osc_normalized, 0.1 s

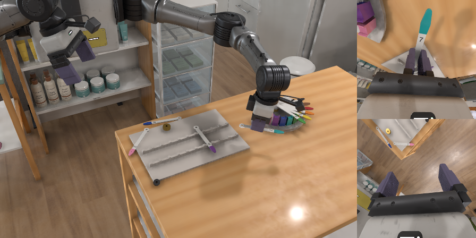R 526 -26 336, 13 31 -94, 88 -47 -3, 94. L 622 455 82, -5 -8 -100, 79 -61 1, 11. Base. Camera 1290 -50 768, -72 27 -64, 35 94 0

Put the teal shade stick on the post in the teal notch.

[0.000, 0.000, 0.000, 0.000, 0.000, 0.000, -1.00, -0.068, 0.154, 0.033, 0.001, 0.014, -0.254, 1.00, 0.000, 0.000, 0.000]
